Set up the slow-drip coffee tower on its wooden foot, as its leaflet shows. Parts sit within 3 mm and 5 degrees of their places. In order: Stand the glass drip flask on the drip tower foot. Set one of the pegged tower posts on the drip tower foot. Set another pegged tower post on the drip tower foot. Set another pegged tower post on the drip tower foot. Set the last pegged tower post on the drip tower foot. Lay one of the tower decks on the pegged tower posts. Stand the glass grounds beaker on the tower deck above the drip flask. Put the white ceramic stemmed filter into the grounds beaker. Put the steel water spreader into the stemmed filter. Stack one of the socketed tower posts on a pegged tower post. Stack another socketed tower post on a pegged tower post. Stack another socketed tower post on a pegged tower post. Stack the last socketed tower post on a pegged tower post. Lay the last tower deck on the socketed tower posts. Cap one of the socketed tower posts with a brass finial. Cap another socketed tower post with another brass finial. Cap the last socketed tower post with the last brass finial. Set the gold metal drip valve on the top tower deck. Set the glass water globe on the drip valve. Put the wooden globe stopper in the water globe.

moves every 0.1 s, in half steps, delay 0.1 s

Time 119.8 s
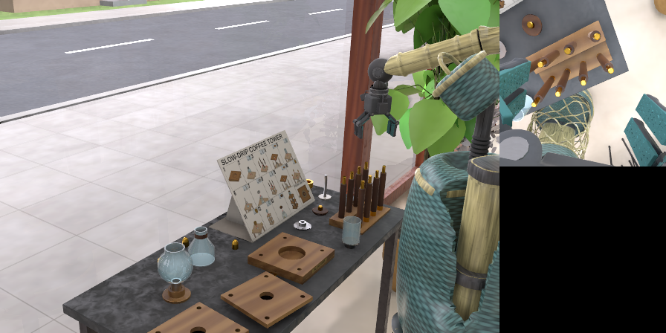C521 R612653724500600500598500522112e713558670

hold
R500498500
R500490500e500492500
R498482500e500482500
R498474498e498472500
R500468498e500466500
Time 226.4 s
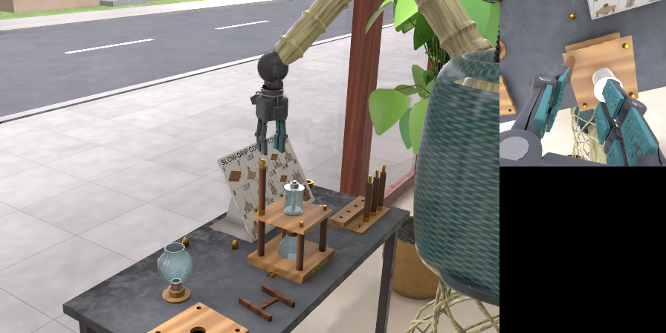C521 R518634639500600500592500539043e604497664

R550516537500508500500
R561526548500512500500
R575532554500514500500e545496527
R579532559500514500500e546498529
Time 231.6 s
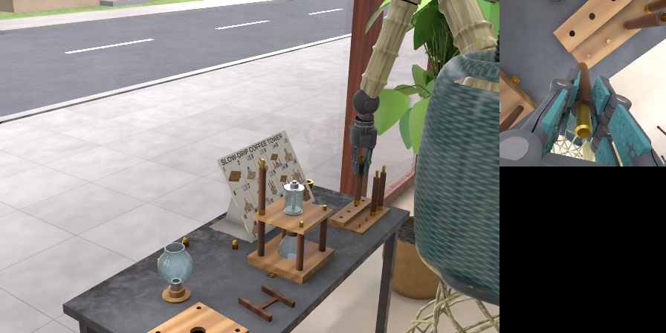C521 R593670687500600501600500501018e634500685

R440452425498486500500e498476470
R438452424498486502500e498478470
R440452425500486502500e498480472
R440452423500486500500
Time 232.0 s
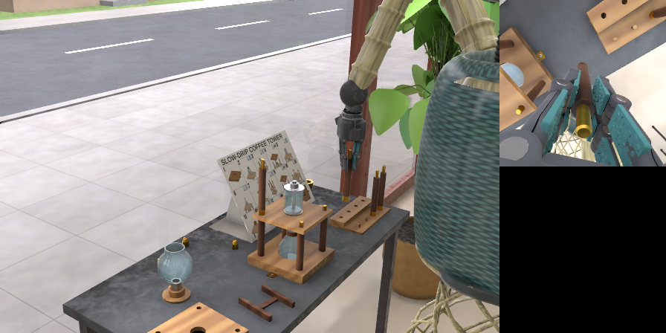C521 R580659671500600501599500511018e632494676

R440452425498486500500
R442454429498486502500e497490484
R448460435498488502500e495494486
R459472450498490500500
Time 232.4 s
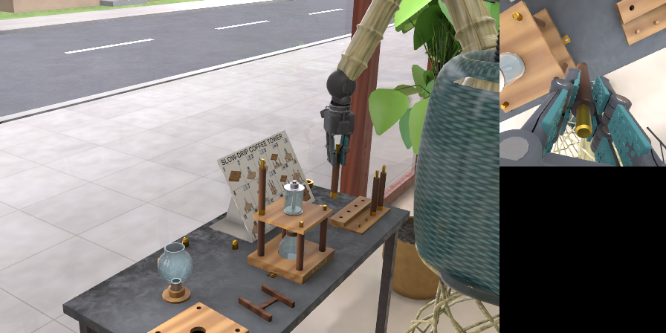C521 R567648654500600501598500522018e630489669

R464482456498492500500
R457490447498490502500e469502486
R448492435498488502500e453504479
R440492423500486500500e444504471
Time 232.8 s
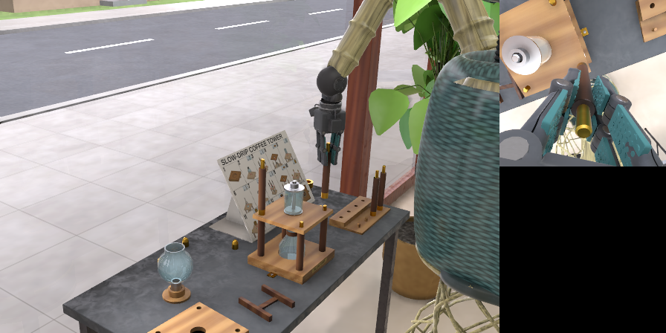C521 R558645643500600500596500529018e625489665

R435490416500484500500e440508469
R435492418498486500500e440508469
R440496425498488502500e444510469
R453502439e452510471
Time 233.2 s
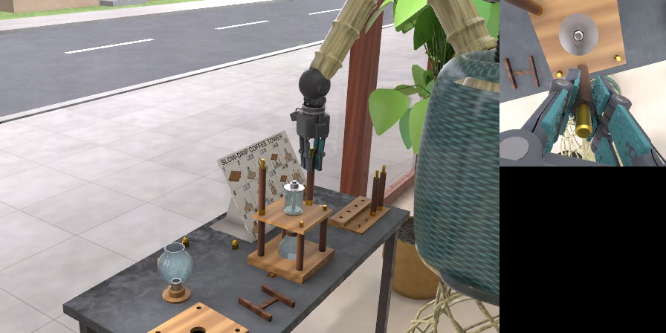C521 R544643625501600501592499539018e611490657

R464508456e459510476
R481514477
R494518494
R500512500
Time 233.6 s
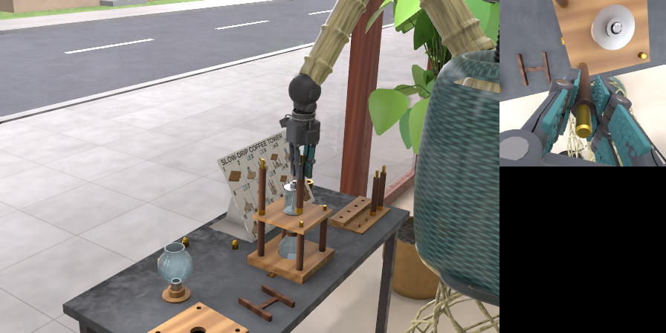C521 R538645617500600500591500541018e602492652

hold
hold
R507504488
R511510479
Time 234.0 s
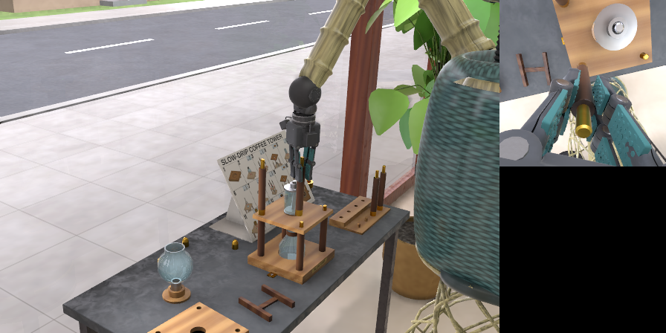C521 R538647617500600500591500541018e601492651

R509512482
R504512492
R502514498
R500516500
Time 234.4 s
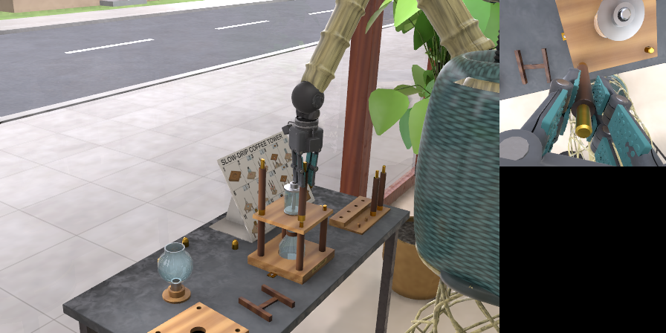C521 R540650614500600500591500541018e598492647

R500516500
R500516498
R500516498e486510499
R500514500e488510501
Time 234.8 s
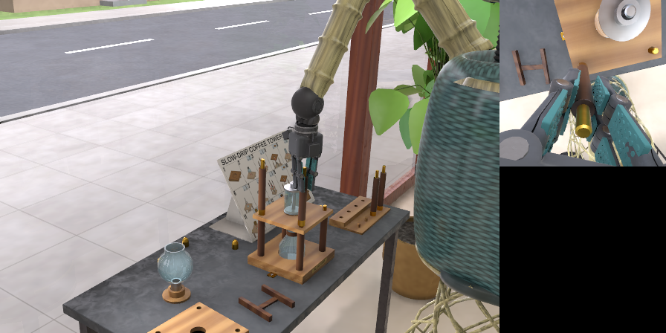C521 R540653614500600500591500541018e595493646

R500508500
hold
hold
hold
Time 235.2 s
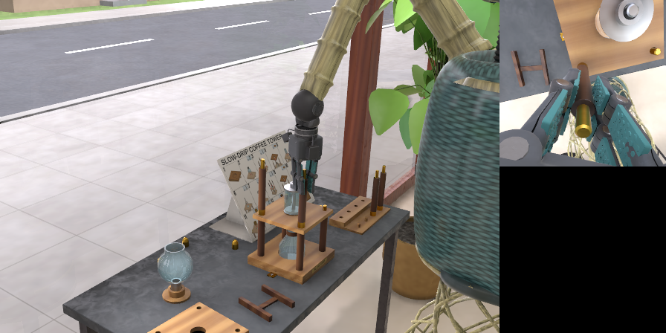C521 R540655614500600500591500541018e593494646

R500502500500500500521
hold
hold
hold
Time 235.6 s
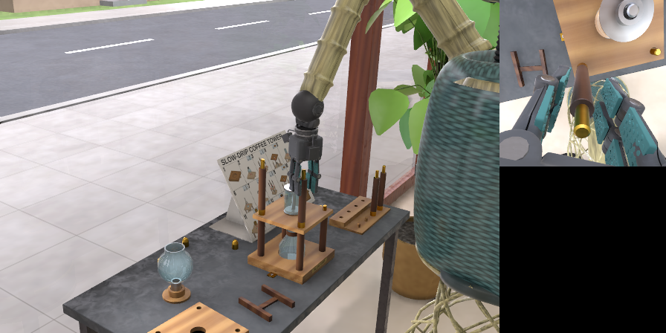C521 R540655614500600500591500541040e593494645

R500498500
R500478500
R500452500
R502426500e564476534
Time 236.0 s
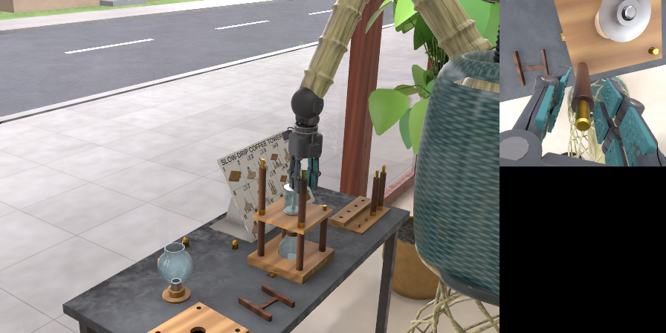C521 R540652614500600500591500541040e595493646

R504410502e578474540
R511420517e578476536
R522446531498502498503
R534474544500504498500
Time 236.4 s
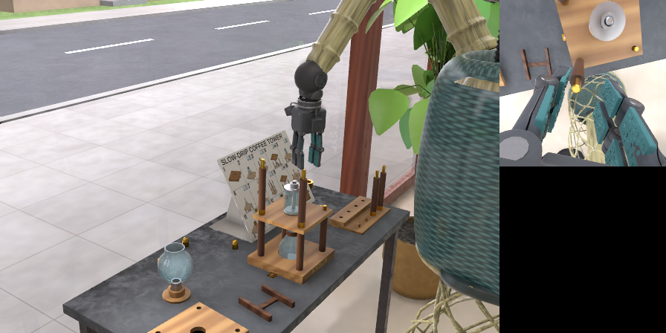C521 R542635616499600500591501541040e610488653

R541494556500508498500
R548508567500510500500e550500533
R554520573500512500500e548502535
R556528577500512500500e542504530
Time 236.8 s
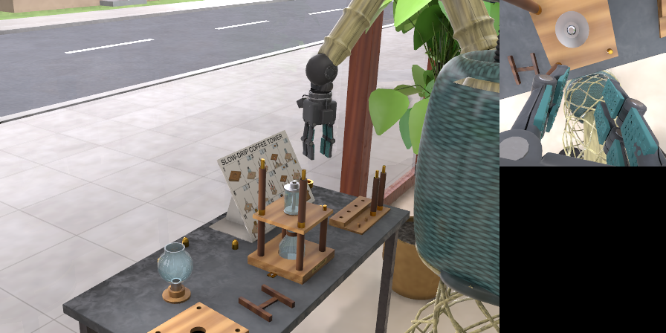C521 R551634629500600500594500535043e623486660

R558532579502512498500e538506528
R558534579502514498500e537506526
R558534579502514500500e537506526
R558532579502512500500e537506526
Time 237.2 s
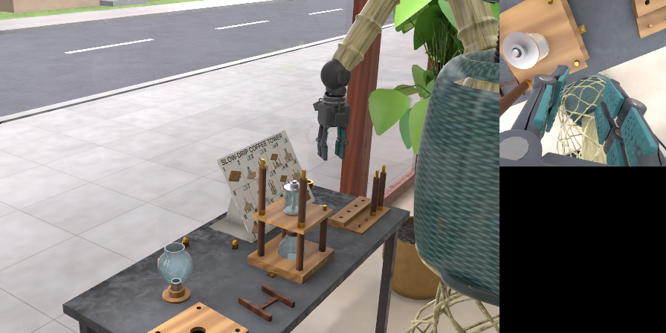C521 R564641647500600499597500525043e633488668

R560532577502512498500e535508524
R558532577502514498500e535510524
R558532579502514500500e535512526
R557532581502512500500e533512526
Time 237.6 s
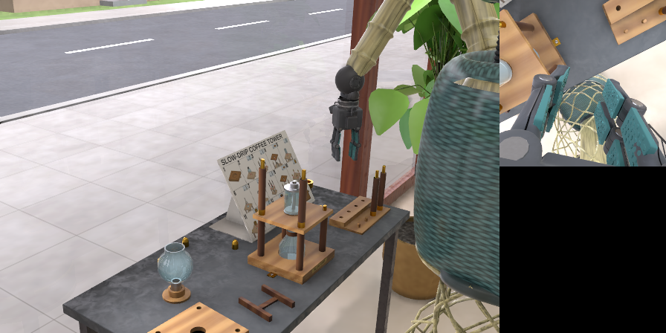C521 R577649665500600499599500516043e642491675

R557534581502512500500e533516526
R557534581502514498500e533518526
R557532581502514498500e534520528
R559532581502512498500e536520528
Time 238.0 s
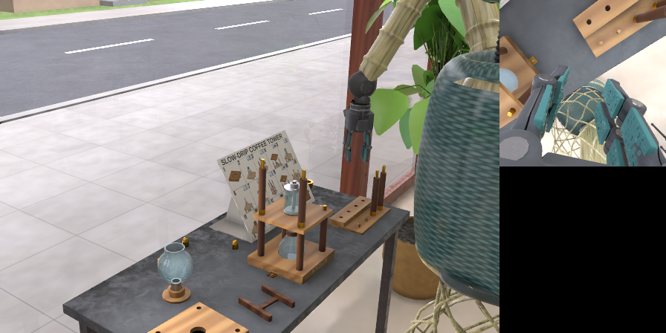C521 R590656683500600499600500506043e651495683

R558532579502512500500e534522528
R557532581502514500500e536524528
R557532583502514498500e538526528
R558534579502512498500e536530528
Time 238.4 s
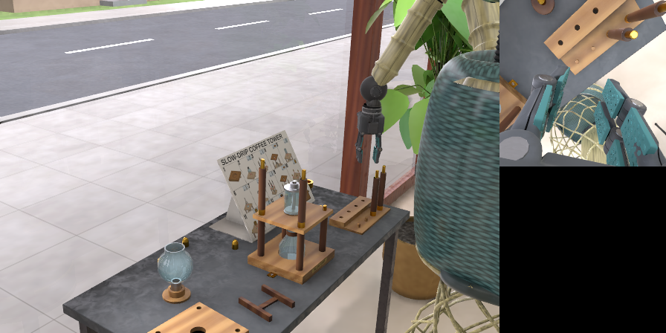C521 R603664700499600499600500496043e662501690

R556536577502508498500e536532528
R544536565502504498500e522530527
R533538548e509528527
R519532527e491520518
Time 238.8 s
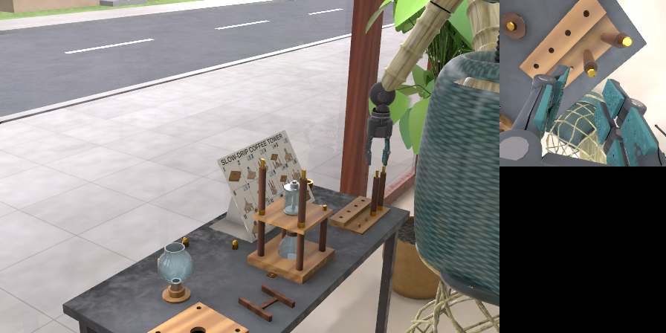C521 R614672715500600499600500491043e671509697

R505526510e479512511
R500514500e482504505
R498502498502500500500e490498501
hold
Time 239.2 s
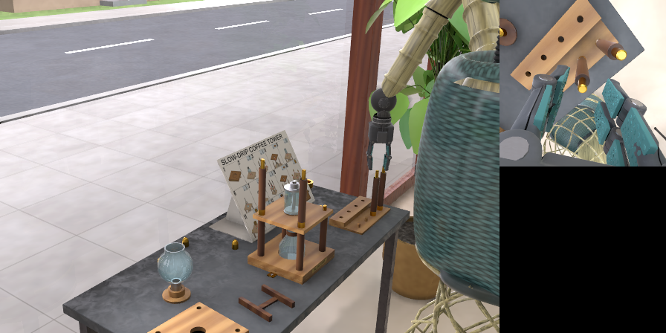C521 R616677718500600500600500491043e669513701

R500500498
hold
R500514500
R502534500
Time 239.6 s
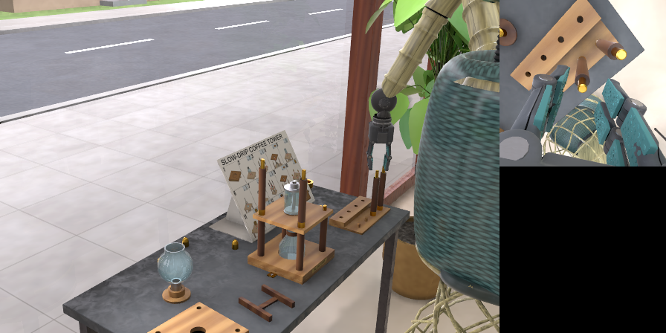C521 R616677718500600500600500491043e668513701

R500554500e455528523
R498564500e442538527
R500558498e443532521
R502542498e453524513
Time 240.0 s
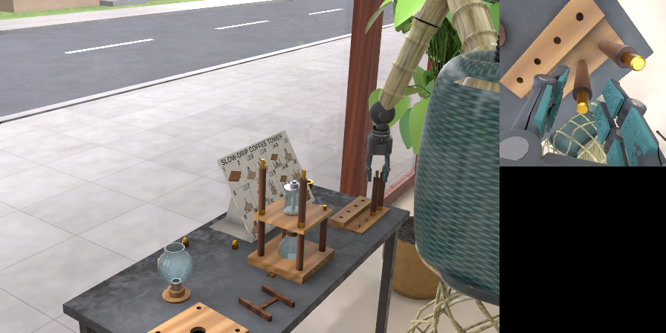C521 R616690718501600500600499491043e659519705

R500524498e469516508
R500514498e482510505
R500508500
R500502500
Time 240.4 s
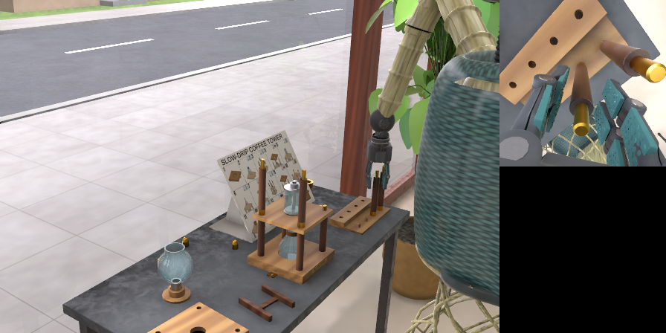C521 R616695718500600500600500491043e651523708

hold
R500498498500500500460
R500498498500500500460
R498500498500502500460
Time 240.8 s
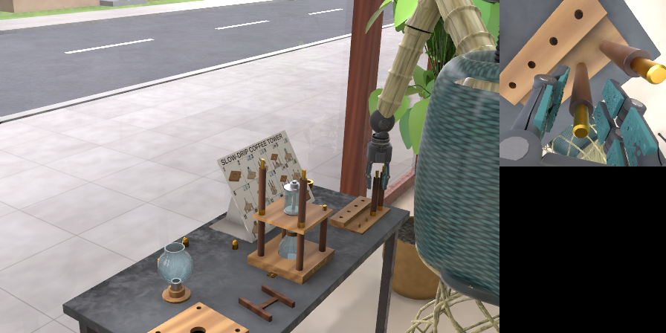C521 R616695718500600500600500491036e651523708

R498500500500502500474
R500500500
hold
R500490498
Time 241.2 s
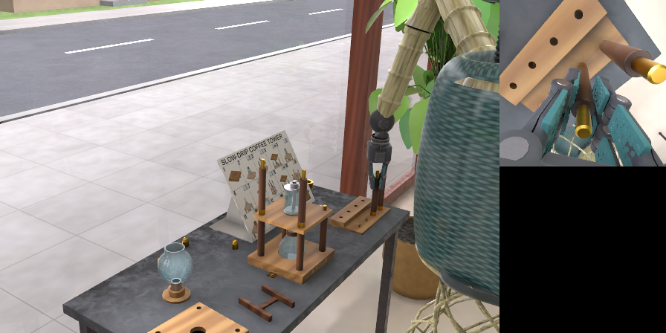C521 R616695718500600500599500490018e651523708

R500464498
R488438493500498500500e549462477
R469426478500496500500e542458472
R446428465500492500500e516458469
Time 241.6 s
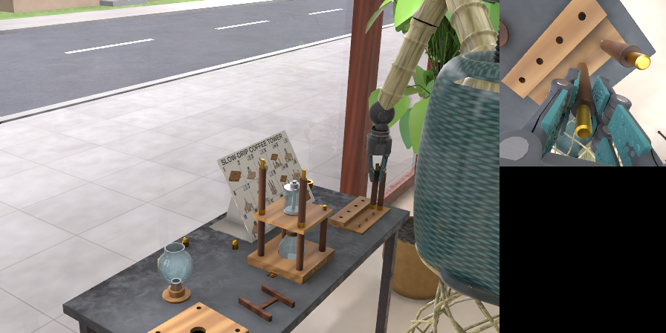C521 R614686717500600500600500491018e657518705

R424438456500488500500e487466473
R419452451500484500500e473476478
R415456449500484500500e467482482
R415460447500484500500e465486484
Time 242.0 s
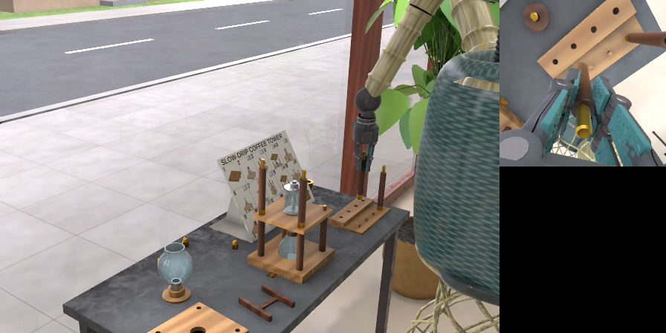C521 R598673707500600500600500501018e655510699

R413460447500482502500
R413460447498482502500
R413460447498484500500e467494488
R415462449500484500500e465496488
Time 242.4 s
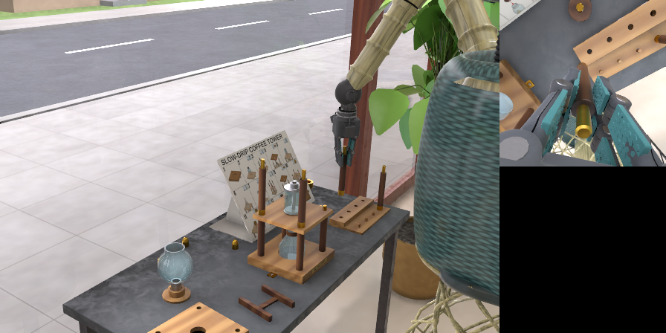C521 R579664695501600500599499514018e646506694

R415462451500484502500
R415460449498484502500
R415460447498484502500e461498488
R413460447500484502500e459500488
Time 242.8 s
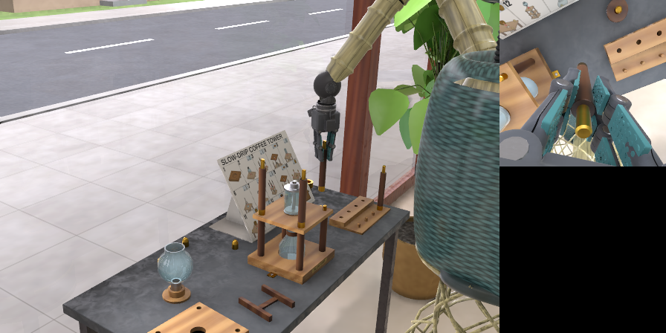C521 R560656684501600500597499526018e636505690

R413460447500482500500
R415462449500484500500
R417464451498486502500e455502483
R428472456498488502500e461508490
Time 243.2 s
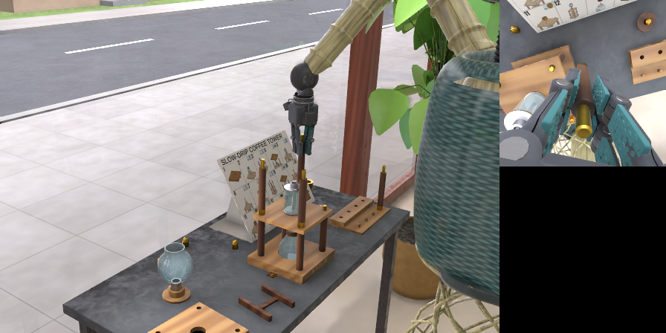C521 R541647672501600501593499538018e625504686

R446484467e463506488
R463498478e469506490
R483510489e478508497
R494514498e488506499
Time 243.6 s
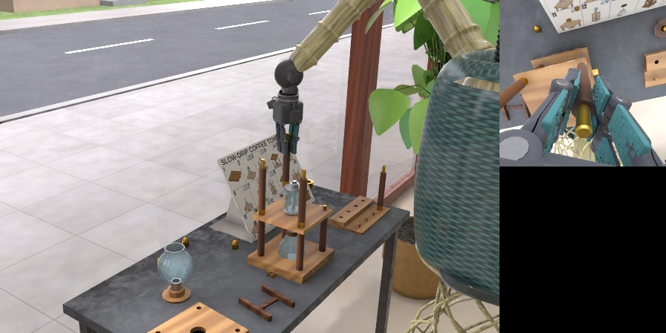C521 R530645666500600500591500541018e617505683

Re496504502
R502502500
hold
hold
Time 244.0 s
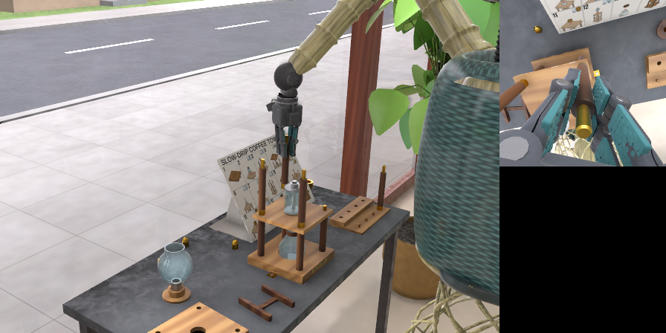C521 R530647666500600500591500541018e615506683

R507506488
R511512479
R509514482
R504516492
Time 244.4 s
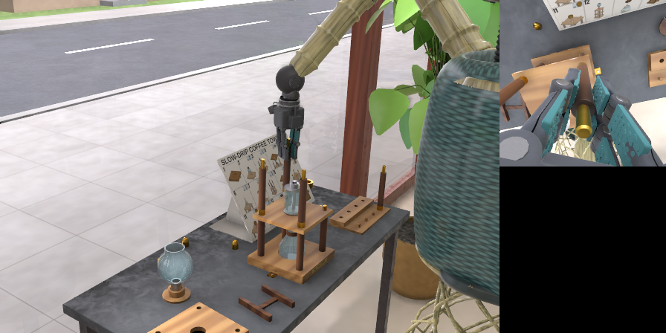C521 R531648663500600500591500541018e614505682

R500520500
R500522502e486512503
R500520500e488512503
R500516498e488508501
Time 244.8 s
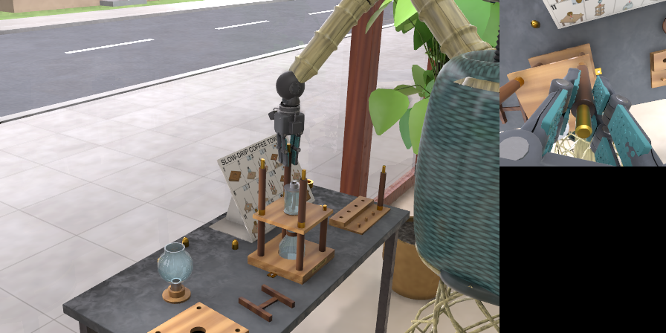C521 R532653663500600500591500541018e611507682

R500510498e492504500
Re498502500
hold
hold
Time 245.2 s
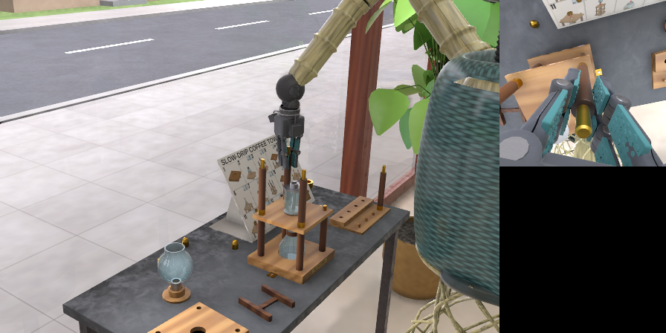C521 R532655663500600500591500541018e610508682

hold
hold
R500502500500500500521
hold
hold
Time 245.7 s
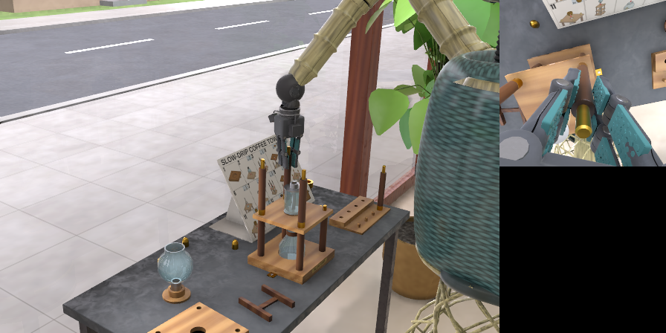C521 R531655663500600500591500541019e610508682

hold
R500488498
R500462498
R502436500e542476498
